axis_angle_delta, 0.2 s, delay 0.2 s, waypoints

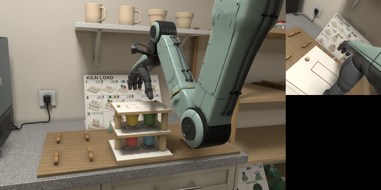R 378 -373 243, 1 0 -100, 59 -80 0, 115, tips 20 -37 131, 27 149 132, 5 150 133, -16 150 129. Base. Camera 176 491 426, 21 -96 -20, -97 -22 4

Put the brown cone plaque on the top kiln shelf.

position: 0.0 -0.2 0.3; rotation: 0.02 0.09 1.00 2.0; thumb: 0.0 0.0 0.0; middle: 0.0 0.0 0.0; ring: 0.1 0.0 0.0
base: 0.1 0.0 0.0
